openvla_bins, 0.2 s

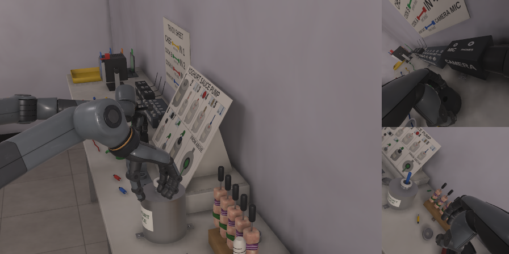R -83 137 1110, 3 93 37, 86 -22 47, 33, tips 17 22 124, 26 71 125, 6 71 125, -15 72 121. L -195 34 2013, 3 93 37, -14 37 -92, 50, tips 16 -13 123, 27 -80 125, 6 -80 125, -15 -75 121. Camera 1600, -3 -93 -36

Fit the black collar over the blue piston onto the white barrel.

128 128 128 128 128 128 87 128 128 128 128 128 128 128 128 128 128 128 128 128 123 126 128 128 128 92 128 125 127 128 131 127 128 131 127 128 129 128
